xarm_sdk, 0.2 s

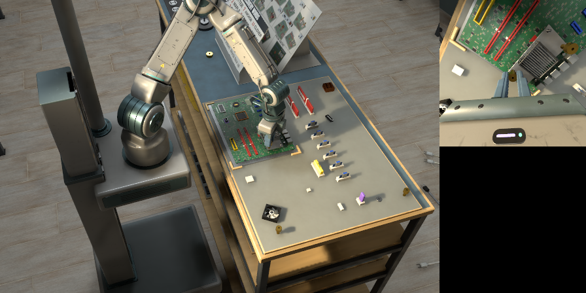R 467 -59 74, 0 0 -100, 74 67 0, 16. Base. Camera -25 -1017 1257, 20 63 -75, 95 -32 -1
arm.set_servo_cartesian([467.0, -59.1, 73.8, 179.9, -0.2, 132.3])
arm.set_gripper_position(121)
base.move(0.0, 0.0, 0.0)

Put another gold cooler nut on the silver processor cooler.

arm.set_servo_cartesian([467.6, -59.9, 73.7, 179.9, -0.2, 132.8])
arm.set_gripper_position(206)
base.move(-0.1, 0.0, 0.0)
